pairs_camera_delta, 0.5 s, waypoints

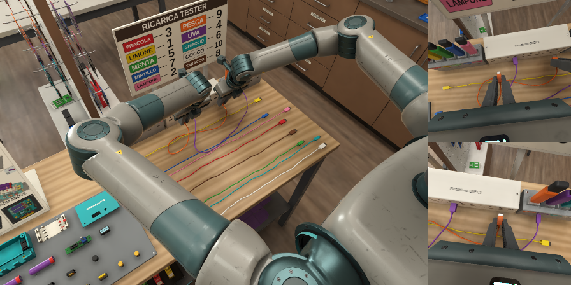R 32 -168 1156, -24 29 93, 82 -45 35, 15. L -111 -81 1031, -24 29 93, 82 -45 35, 11. Base. Camera 876, 1 -60 -80

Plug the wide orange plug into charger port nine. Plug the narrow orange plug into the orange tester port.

R: position x=-2 y=+0 z=+0 grip=-15 | L: position x=+0 y=+1 z=+1 rotation rx=-0.3 ry=-0.6 rz=-0.4 grip=-11 | base forward=+0 left=+0 turn_left=+0.1
